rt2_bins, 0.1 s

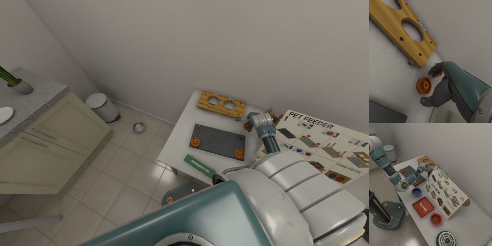R 337 -557 30, -13 -17 -98, 80 -60 0, 66, tips 15 6 124, 24 87 125, 7 87 126, -10 40 66, -22 39 59. Base. Camera 114 -29 726, 47 -17 -86, -35 -94 0

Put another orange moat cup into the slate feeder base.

0 128 128 126 128 128 128 101 128 130 128 128 126 128 128 126 128 128 128 128 128 128 128 128 128 128
